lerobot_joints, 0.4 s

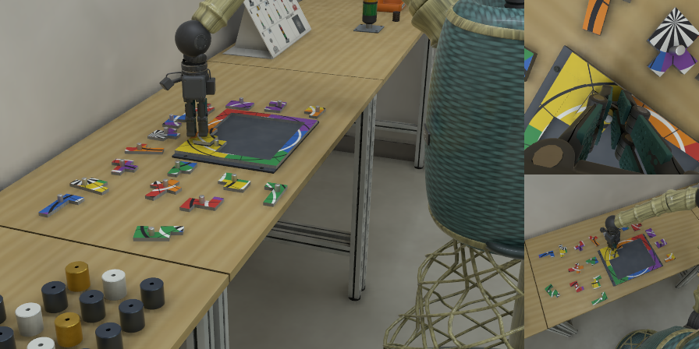R joints 138 31 20 107 -51 -48 34, 722 -281 45, 0 1 -100, 1 -100 -1, 11. Torso joints 533. Base. Camera 485 1478 747, 4 -90 -43, -100 -4 -1
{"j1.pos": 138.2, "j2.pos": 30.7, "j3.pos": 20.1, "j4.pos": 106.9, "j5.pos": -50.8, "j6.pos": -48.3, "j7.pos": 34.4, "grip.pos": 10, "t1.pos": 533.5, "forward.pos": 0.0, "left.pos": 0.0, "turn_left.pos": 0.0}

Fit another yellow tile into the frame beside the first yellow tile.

{"j1.pos": 137.3, "j2.pos": 30.5, "j3.pos": 20.0, "j4.pos": 106.9, "j5.pos": -51.2, "j6.pos": -47.5, "j7.pos": 34.7, "grip.pos": 6, "t1.pos": 534.0, "forward.pos": 0.0, "left.pos": 0.0, "turn_left.pos": 0.0}
